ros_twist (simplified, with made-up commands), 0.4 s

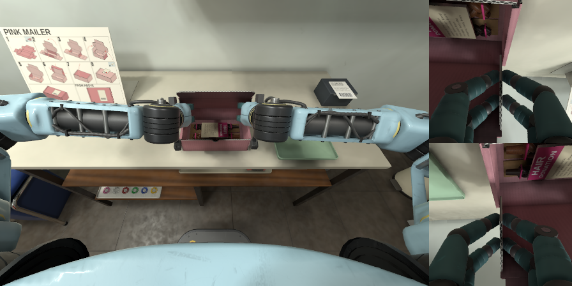R 496 -115 910, 77 -2 -64, 4 100 3, 0, tips 18 -6 131, 19 8 131, -19 8 131, -19 -6 131. L 493 106 908, 77 2 -64, -5 100 -2, 0, tips 19 7 131, 19 -7 131, -19 -7 130, -19 8 130. Base. Head 0 56. Camera 123 0 1282, 56 0 -83, 0 -100 0

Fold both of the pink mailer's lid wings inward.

right_twist: {linear: {x: -0.040, y: 0.000, z: -0.079}, angular: {x: 0.01, y: -0.71, z: -0.01}}
right_gripper: {position: 0.000}
right_thumb: {thumb_x: 0.000, thumb_y: 0.000, thumb_z: 0.000}
right_index: {index_x: 0.000, index_y: 0.000, index_z: 0.000}
right_middle: {middle_x: 0.000, middle_y: 0.000, middle_z: 0.000}
right_ring: {ring_x: 0.000, ring_y: 0.000, ring_z: 0.000}
left_twist: {linear: {x: -0.040, y: 0.000, z: -0.077}, angular: {x: 0.00, y: -0.72, z: 0.01}}
left_gripper: {position: 0.000}
left_thumb: {thumb_x: 0.000, thumb_y: 0.000, thumb_z: 0.000}
left_index: {index_x: 0.000, index_y: 0.000, index_z: 0.000}
left_middle: {middle_x: 0.000, middle_y: -0.003, middle_z: 0.001}
left_ring: {ring_x: 0.000, ring_y: 0.000, ring_z: 0.000}
cmd_vel: {linear: {x: 0.000, y: 0.000}, angular: {z: 0.000}}
head: {pan: 0.00, tilt: 0.00}
